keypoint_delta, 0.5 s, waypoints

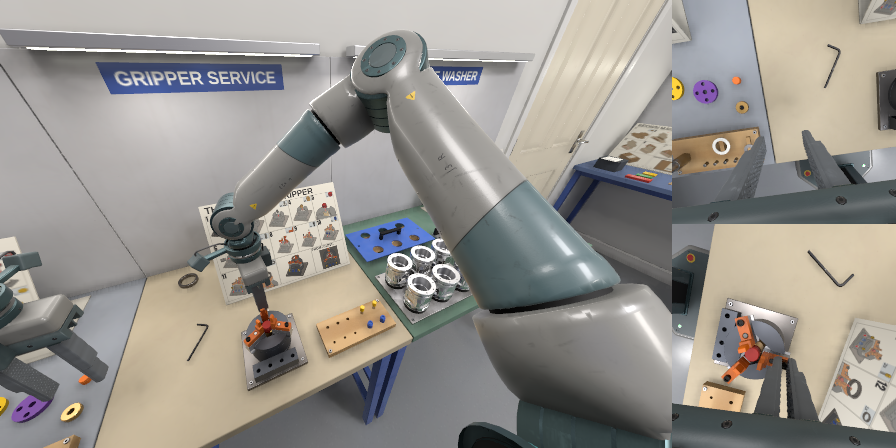R -185 481 351, 1 100 0, -53 0 85, 8. L -434 425 160, 0 100 0, 91 0 41, 54. Base. Camera 587, 0 57 82, 100 0 0

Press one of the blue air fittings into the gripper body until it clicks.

R501487501508499486492499511 L500500500500500500500500500 B500500500
